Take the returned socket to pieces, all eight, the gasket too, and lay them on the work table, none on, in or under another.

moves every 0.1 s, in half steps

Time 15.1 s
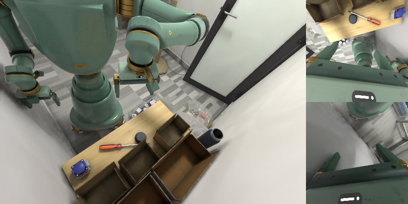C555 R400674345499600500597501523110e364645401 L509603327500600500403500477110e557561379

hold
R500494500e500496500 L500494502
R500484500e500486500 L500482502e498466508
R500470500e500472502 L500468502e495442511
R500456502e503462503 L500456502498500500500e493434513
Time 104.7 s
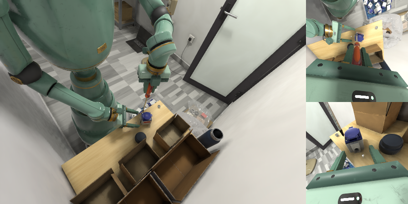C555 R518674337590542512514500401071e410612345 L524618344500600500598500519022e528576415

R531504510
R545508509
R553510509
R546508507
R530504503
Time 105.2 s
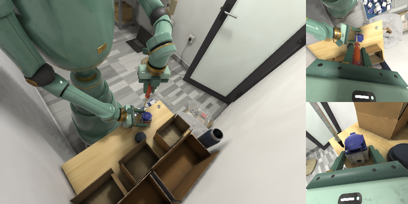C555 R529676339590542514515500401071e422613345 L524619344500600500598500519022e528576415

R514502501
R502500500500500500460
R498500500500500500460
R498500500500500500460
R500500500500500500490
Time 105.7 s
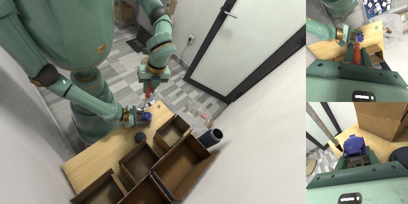C555 R531676340590542514515500401052e424613345 L524618344500600500598500519022e528576415

R500500500500500502490
R500500500500500502490
hold
L500500502
hold
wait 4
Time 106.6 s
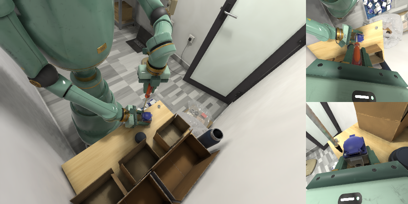C555 R531676340589542514515500401052e424613344 L524619345500600500598500519022e528576415

R498502500
hold
hold
hold
L502502499
L505506497
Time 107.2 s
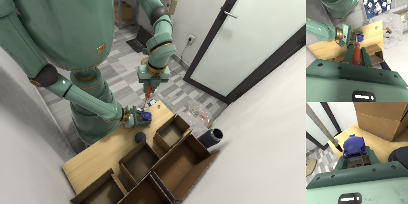C555 R531676339590542514515500401052e424613345 L524619344500600500598500519022e528576415

L502510499
L500512500
L500514500
L500514500
hold
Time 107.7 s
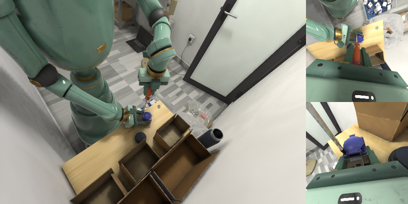C555 R531676339590542514515500401052e424613345 L524622344500600501598500519022e527578415

L500506500
hold
hold
L498508500498450500500
L496510499498402500500
R500502500500500500500 L496510499500380500500e499502504
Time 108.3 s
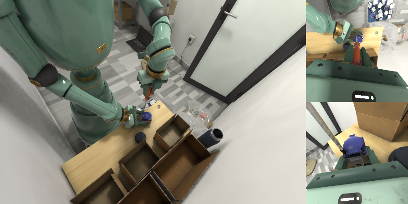C555 R531676339590542514515500401052e424613345 L524622344500600500586500551023e527577415

L498510500500378500500e498504501
L499510498500378500500e500500502
L499510498500378500500e504498501
L499510498500378500500e504498501
L500510498498378500500e503498503
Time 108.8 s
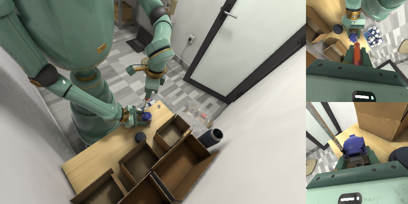C555 R531676339590542514516500401052e424613344 L524622343501600501492499600023e528575414

L503510497498378501500e501498502
L503510497498376501500e501498502
L503510497498376500500e503498503
L502510499498378500500e505500505
L504510499498378500500e505500505
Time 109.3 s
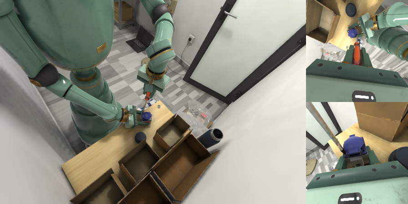C555 R531676339590542515516500401052e424612344 L524622343500600501407500537023e530573414

L504510499498378500500e504498507
L504510501498376500500e506498508
L504510501498378500500e506498510
L503510503498378500500e506498508
L503510503498378500500e506498508
